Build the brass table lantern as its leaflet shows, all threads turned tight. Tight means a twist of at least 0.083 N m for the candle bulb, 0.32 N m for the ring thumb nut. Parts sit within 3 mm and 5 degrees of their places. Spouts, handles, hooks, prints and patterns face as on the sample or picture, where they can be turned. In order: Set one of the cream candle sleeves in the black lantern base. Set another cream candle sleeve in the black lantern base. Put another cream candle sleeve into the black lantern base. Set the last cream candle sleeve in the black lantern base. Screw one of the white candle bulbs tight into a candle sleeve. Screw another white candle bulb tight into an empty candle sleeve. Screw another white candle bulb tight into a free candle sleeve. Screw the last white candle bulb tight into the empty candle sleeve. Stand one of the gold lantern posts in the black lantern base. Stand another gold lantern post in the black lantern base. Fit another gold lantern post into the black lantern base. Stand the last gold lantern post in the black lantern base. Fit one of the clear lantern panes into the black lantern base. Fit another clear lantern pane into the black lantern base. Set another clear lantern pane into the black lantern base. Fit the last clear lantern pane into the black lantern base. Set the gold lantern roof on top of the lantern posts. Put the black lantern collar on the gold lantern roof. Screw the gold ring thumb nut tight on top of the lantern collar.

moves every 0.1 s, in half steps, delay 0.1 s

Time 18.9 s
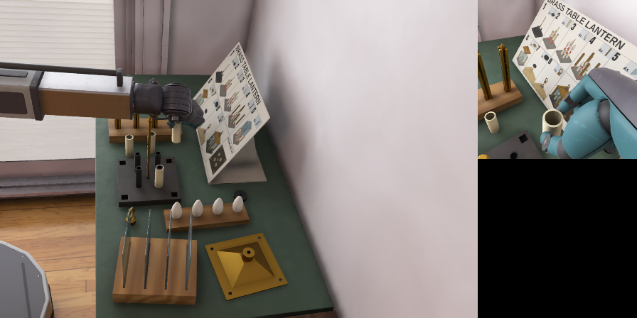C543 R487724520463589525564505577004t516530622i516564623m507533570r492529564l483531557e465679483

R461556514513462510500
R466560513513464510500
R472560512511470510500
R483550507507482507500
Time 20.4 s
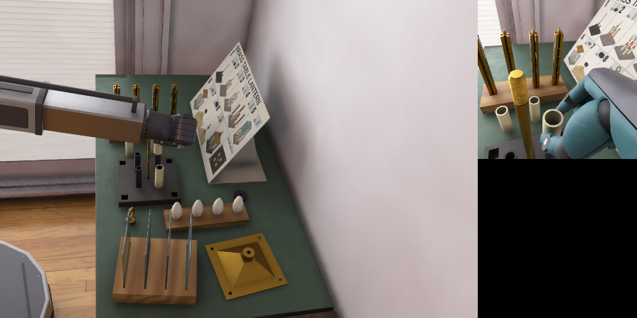C543 R478742524449584520538501593004t516530622i516564623m507533570r492529564l483531557e471699485

R502504500
R502506500
R500506500
R500506500
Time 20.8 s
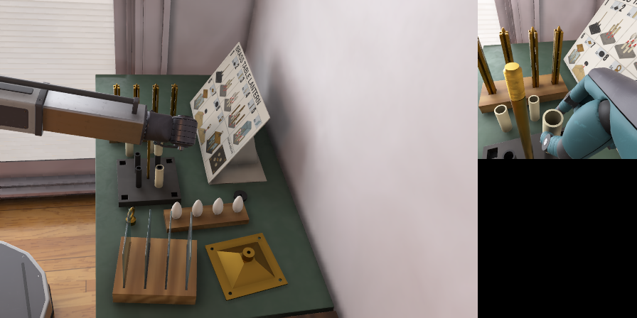C543 R478743524449584520538501593004t516530622i516564623m507533570r492529564l483531557e471700486

R502508500
hold
hold
hold
R500518500
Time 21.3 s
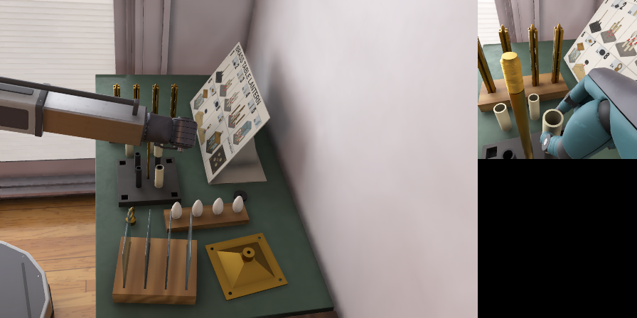C543 R478744524449584520538501593004t516530622i516564623m507533570r492529564l483531557e471701486

R500538498500500498500
R500550498502500498500
R500554500502500498500
R500552500
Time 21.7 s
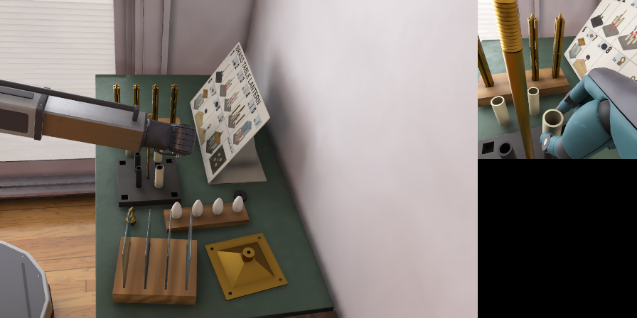C543 R478753524450584521538499593004t516530622i516564623m507533570r492529564l483531557e471710485

R500546498
R500534498
R500520500500500498500
hold
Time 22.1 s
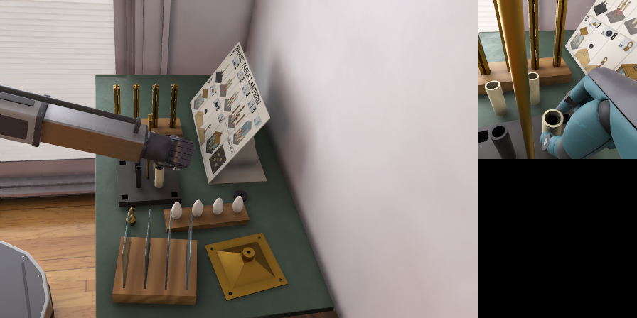C543 R478762524450584522538499593004t516530622i516564623m507533570r492529564l483531557e471716485

hold
hold
R500502500t501509497i501493498
Rt500503499i500498499r500500499
R502502500t500499500i500499500r500500499l500500499
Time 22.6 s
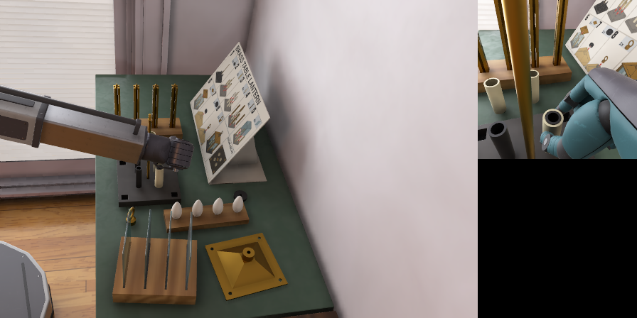C543 R478762524451584522538498593004t516530622i516565623m507533570r492529564l483531557e470716485

R502498500i500499500r499500500l499500500
R500482500t500499500i500500501r499500500l500500501
R500464500t500499500i500501500r500500501l501500501
R504452501498502500500t500497500i500503500r501500500l501500500
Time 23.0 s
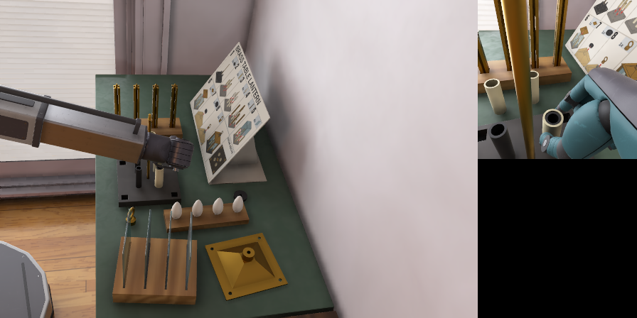C543 R478759524451584522538498593007t516528622i516566623m507533570r492529564l482531557e470713485

R508448501494504497500t500493500i500507500m500500504r500500503l500500502
R521440507483508491500t499492500i499509500m500501507r499501505l500500508
R530432513476514484500m500502512r499501505l500500506
R526438516474516482500m500502507l500501508
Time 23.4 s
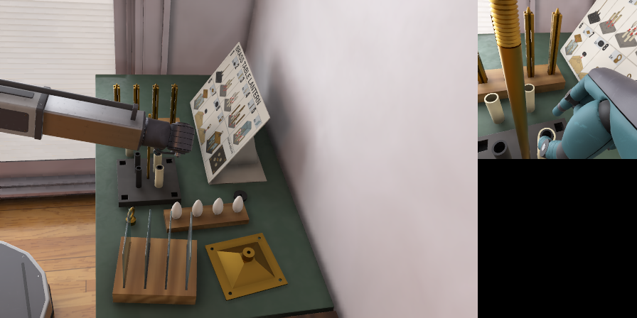C543 R481747525456588516542505590018t516521622i515574623m507533575r492529569l482531561e469697489

R515452519474514482500i500501500m500502505r500500506
R503466521477512480500m500501503
R490476525479510481500m500501503r500501504
R471484534475510476500m500501503r499501502l500501502
